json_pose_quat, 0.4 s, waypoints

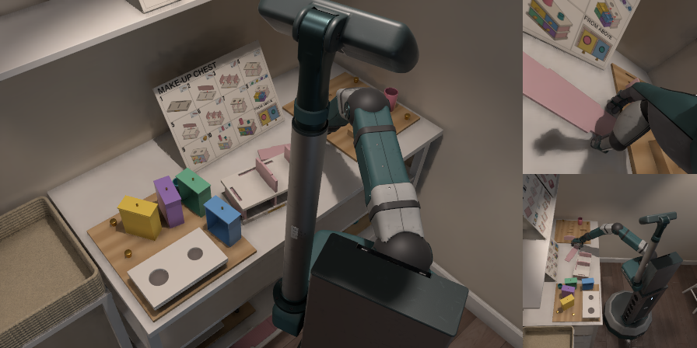R 620 414 798, 1 1 -100, 81 58 1, 61, tips 15 9 124, 21 85 125, 4 85 126. Base. Camera -578 -23 1980, 61 32 -73, 47 -88 0
{"arm": {"position": [0.620, 0.414, 0.798], "rotation": [0.004, 0.458, 0.889, 0.005], "gripper": 0.061, "thumb": [0.015, 0.009, 0.124], "index": [0.021, 0.085, 0.125], "middle": [0.004, 0.085, 0.126]}, "base": [0.000, 0.000, 0.000]}

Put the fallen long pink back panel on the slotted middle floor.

{"arm": {"position": [0.581, 0.362, 0.795], "rotation": [0.004, 0.474, 0.880, 0.006]}}
